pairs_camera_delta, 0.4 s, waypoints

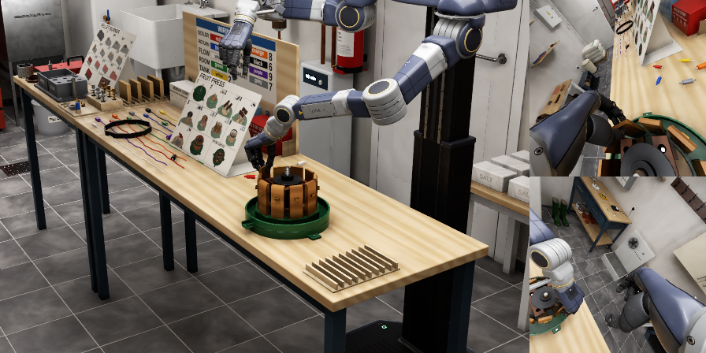R -70 -294 2216, 1 93 37, -45 34 -83, 28, tips 15 17 125, 15 77 125, 6 44 74, -10 40 66, -21 39 60. L -2 -27 2294, 6 89 44, 79 22 -56, 7, tips 15 -36 125, 25 -56 126, 7 -58 125, -10 -43 56, -22 -42 51. Base. Camera 979, -1 -93 -37

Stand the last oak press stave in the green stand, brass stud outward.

R: position x=+0 y=+0 z=+0 grip=-1 thumb thumb_x=+0 thumb_y=+0 thumb_z=+0 index index_x=+0 index_y=+0 index_z=+0 middle middle_x=+0 middle_y=+0 middle_z=+0 ring ring_x=+0 ring_y=+0 ring_z=+0 little little_x=+0 little_y=+0 little_z=+0 | L: position x=+4 y=+6 z=+8 rotation rx=-1.8 ry=-0.5 rz=+1.5 grip=-7 thumb thumb_x=+4 thumb_y=-22 thumb_z=-8 index index_x=-3 index_y=+11 index_z=-4 middle middle_x=-2 middle_y=+9 middle_z=-5 ring ring_x=+0 ring_y=+1 ring_z=+0 little little_x=+1 little_y=+0 little_z=+0 | base forward=+0 left=+0 turn_left=+0.0
